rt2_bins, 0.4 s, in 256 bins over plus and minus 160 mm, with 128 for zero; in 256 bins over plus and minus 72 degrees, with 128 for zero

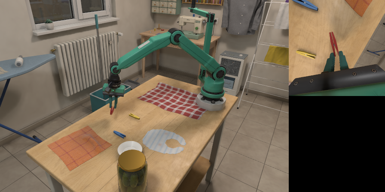R 601 47 70, 12 1 -99, 98 -17 11, 15. Camera 584 1046 673, -14 -87 -48, -99 15 0

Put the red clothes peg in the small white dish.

0 121 185 139 118 111 178 222
